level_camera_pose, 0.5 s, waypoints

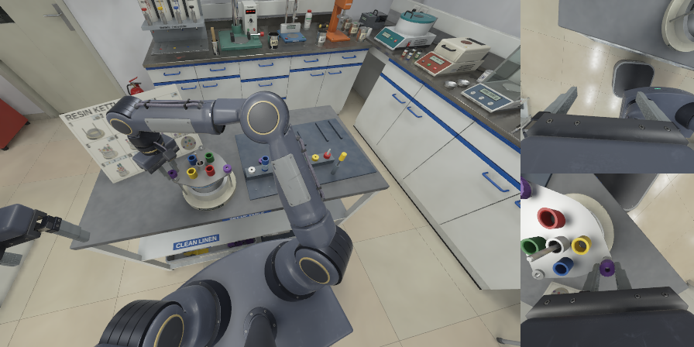R -297 475 335, 0 100 0, -49 0 -87, 26. L -426 373 78, 0 100 0, 93 0 37, 110. Base. Head -22 55. Camera 658, 0 82 57, 100 0 0
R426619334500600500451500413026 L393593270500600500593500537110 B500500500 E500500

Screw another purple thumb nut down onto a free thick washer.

R426623334500600500451500413000 L394593269
